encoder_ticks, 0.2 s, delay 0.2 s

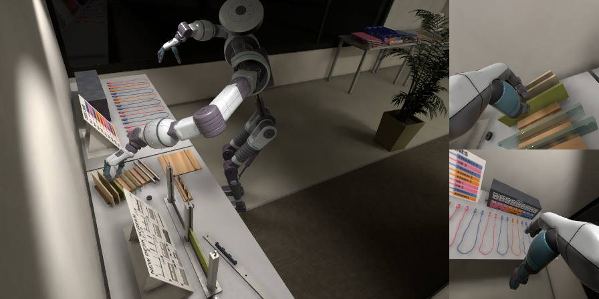R joints 21 86 9 132 -113 71 -136, 562 -407 351, 0 0 -100, 100 0 0, 119, tips 21 -14 152, 30 130 154, 6 130 155. L joints 110 67 -118 96 25 -59 106, 758 571 98, 18 16 -97, -72 -65 -25, 14, tips 21 -41 154, 30 -75 155, 5 -75 155. Torso joints 481. Base. Camera 309 1618 1150, -9 -77 -63, -100 5 8
2292,3026,2151,3545,763,2853,499,119,21,-14,152,30,130,154,6,130,155,3301,2810,707,3143,2331,1376,3250,14,21,-41,154,30,-75,155,5,-75,155,481,0,0,2048

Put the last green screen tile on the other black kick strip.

2292,3024,2154,3546,763,2855,498,119,21,-13,152,30,130,154,6,130,155,3287,2792,690,3117,2317,1395,3277,14,21,-41,154,30,-76,155,5,-75,155,480,0,0,2048
